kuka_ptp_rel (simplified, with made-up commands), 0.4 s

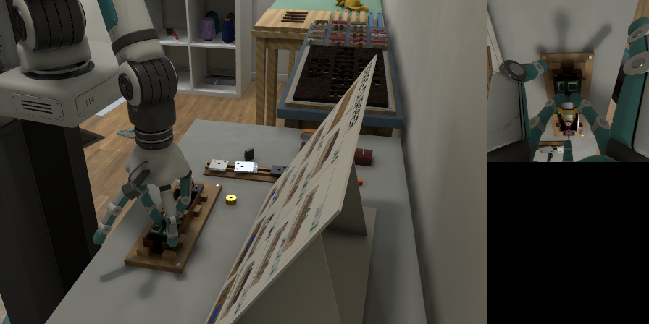R joints 31 22 129 0 29 -163, 403 -203 865, 0 0 -100, -67 74 0, 112, tips 0 -64 147, 112 -36 129, 7 10 148, -68 94 130, -12 -4 148. Torso joints 670. Base. Camera 770 -790 1364, -30 81 -50, 94 34 0

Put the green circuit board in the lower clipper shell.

PTP_REL {A1 -0.05, A2 1.62, A3 -0.08, A4 0.01, A5 -1.54, A6 0.04}
GRIP(96.7)
